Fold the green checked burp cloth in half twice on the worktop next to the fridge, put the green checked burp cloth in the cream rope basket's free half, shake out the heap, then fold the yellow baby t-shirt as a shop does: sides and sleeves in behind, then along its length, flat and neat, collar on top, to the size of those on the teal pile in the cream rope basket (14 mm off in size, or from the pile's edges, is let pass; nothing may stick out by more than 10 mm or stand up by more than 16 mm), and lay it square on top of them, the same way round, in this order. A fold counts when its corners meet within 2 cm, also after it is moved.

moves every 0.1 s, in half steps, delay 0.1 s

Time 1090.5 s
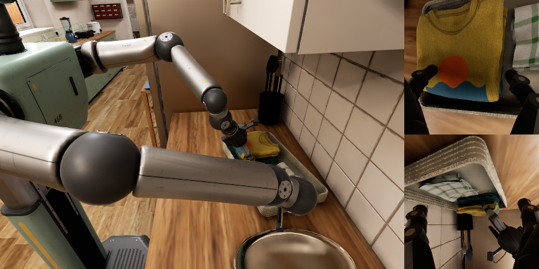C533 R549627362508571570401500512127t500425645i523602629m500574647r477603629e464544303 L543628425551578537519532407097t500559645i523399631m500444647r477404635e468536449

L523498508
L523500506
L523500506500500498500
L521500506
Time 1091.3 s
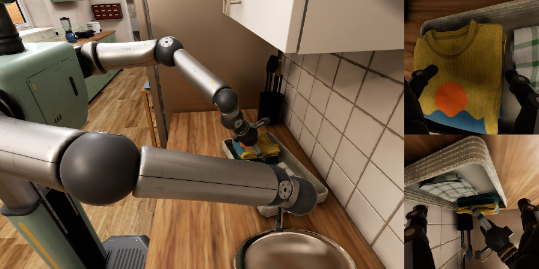C533 R549627362508571570401500512127t500425645i523602629m500574647r477603629e464544303 L553629427553576537519532407097t500559645i523399631m500444647r477404635e469539446

L495498509
L495498509
L497498508
L497500508
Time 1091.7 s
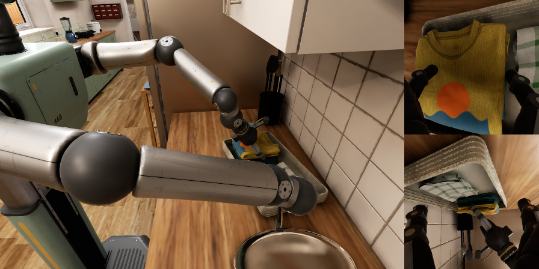C533 R549626362508571570401500512127t500425645i523602629m500574647r477603629e464544303 L553629428553576537519532407097t500559645i523399631m500444647r477404635e469539448

L495498509
L495498509
hold
L498498500
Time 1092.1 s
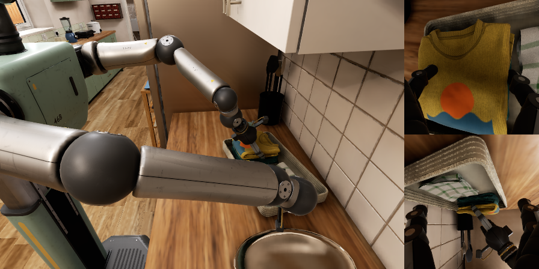C533 R549626362508571570401500512127t500425645i523602629m500574647r477603629e464544303 L552629430553576537519532407097t500559645i523399631m500444647r477404635e469538449

L499498494
L501498490
L501498490
L501498490
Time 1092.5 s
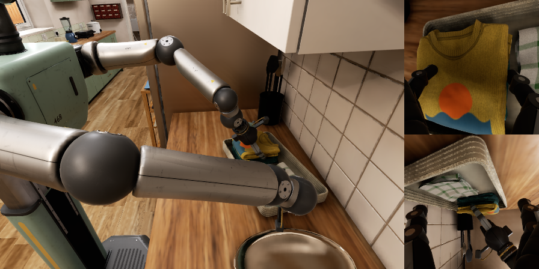C533 R549626362508571570401500512127t500425645i523602629m500574647r477603629e464544303 L553629428553576537519532407097t500559645i523399631m500444647r477404635e469539448

L501498492
L508498497500502498500
L517496504500502496500
L519496508
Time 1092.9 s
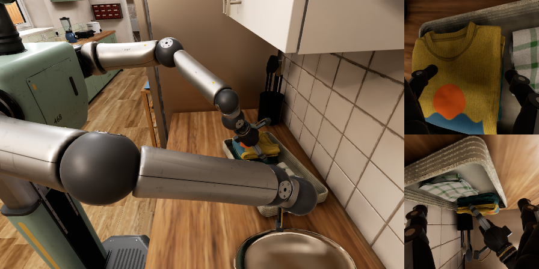C533 R549626362508571570401500512127t500425645i523602629m500574647r477603629e464544303 L554629427553576537518532407097t500559645i523399631m500444647r477404635e469540445

L519498506500500498500
L519498506500500496500
L519498506502502496500
L519498506e501526488
